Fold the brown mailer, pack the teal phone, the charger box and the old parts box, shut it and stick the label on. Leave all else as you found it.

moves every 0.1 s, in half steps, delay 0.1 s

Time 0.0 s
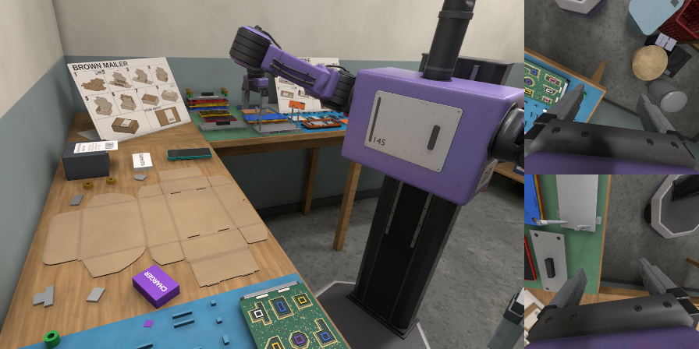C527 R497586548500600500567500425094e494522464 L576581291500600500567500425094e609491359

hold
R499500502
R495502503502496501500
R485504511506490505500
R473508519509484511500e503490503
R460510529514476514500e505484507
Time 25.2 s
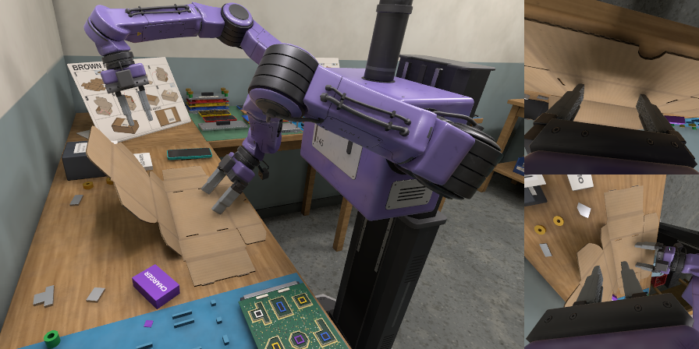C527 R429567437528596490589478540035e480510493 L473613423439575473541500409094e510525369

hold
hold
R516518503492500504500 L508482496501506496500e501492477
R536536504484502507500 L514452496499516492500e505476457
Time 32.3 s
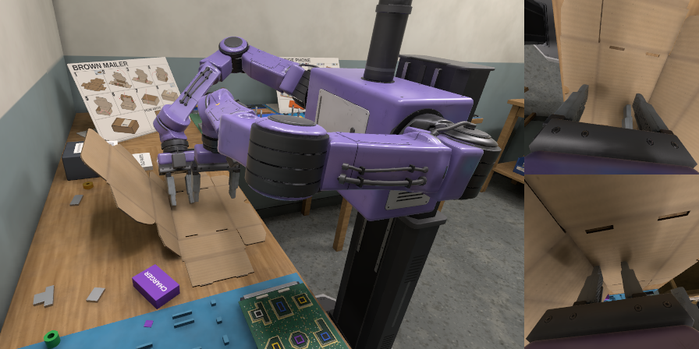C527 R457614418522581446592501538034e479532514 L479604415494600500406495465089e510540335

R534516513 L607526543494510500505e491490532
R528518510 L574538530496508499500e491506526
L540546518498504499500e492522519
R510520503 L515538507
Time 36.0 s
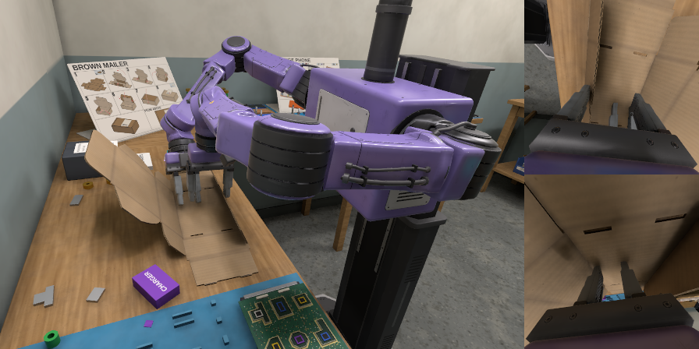C527 R461614419521581446592501538033e481532517 L474603411496600502407497464075e511540334

hold
hold
hold
L513500503
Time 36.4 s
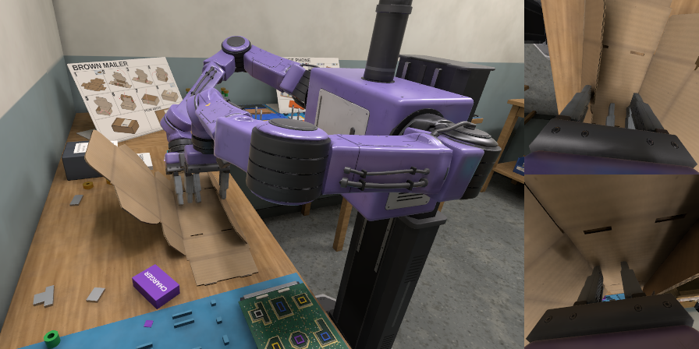C527 R461614419521581446592501538033e481531517 L473604411496600502407497464070e510541334

L534500510499502502497
L554506517
L566514521500502500500e502498494
L583524525504500498500e502510491
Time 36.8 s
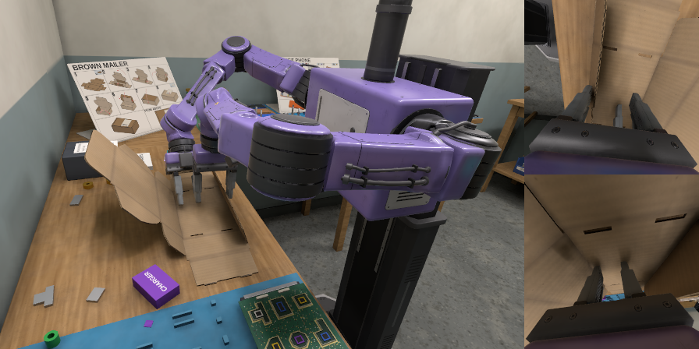C527 R461614419521581446592501538033e481531517 L478604413495600501407496465068e511540334

R506516502 L595530520507500495500
R504504498503502500500 L590528486513500497500
R507492498506506500500 L572522445519502503500e548526402
R528488508515506504500 L555516410526500506500e579542365
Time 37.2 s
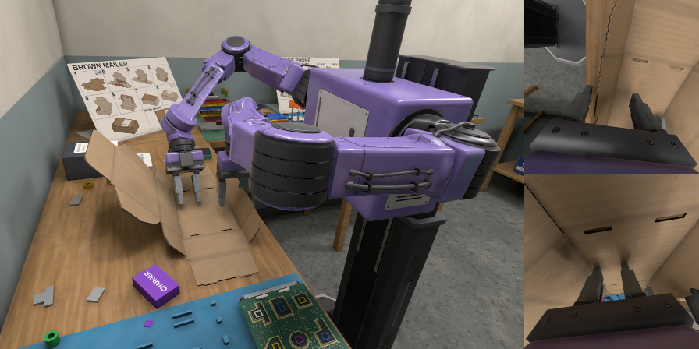C527 R461614419521581446593501538034e481531517 L492608414496600506407499465067e512541331

R550488516525504508513e514448493 L546510392531500510500e610552347
R547494519524502509500 L540506393531500510500e629554355
R531504513516500506538 L534506406528500510500
R511520509506500502500 L521504437520500507500
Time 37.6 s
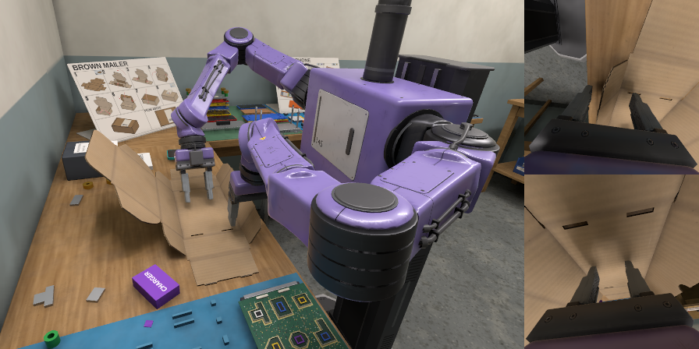C527 R467612421517588455594500535062e483525516 L500610398491597522406500465067e527548308

R502532504 L510504466
R500530503
hold
hold
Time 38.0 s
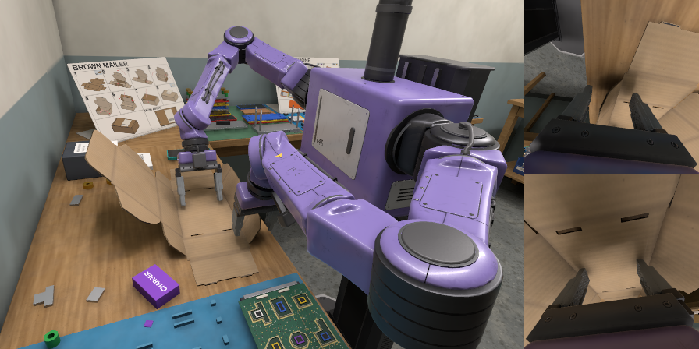C527 R468614422517588455594500535085e482524515 L502610392489595529406500465067e540552298

hold
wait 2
L478498489502502501500
L456494481503502500503
L432490475
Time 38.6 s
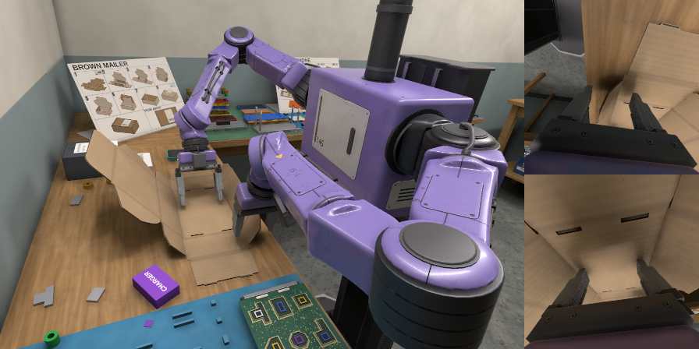C527 R468614422517588455594500535085e482525515 L502610391489595529406500465067e540552298

L423488477503500500497e491496505
Re495504493 L418486486499500502500e476498516
L419494500494498500489
L429508532487498497500
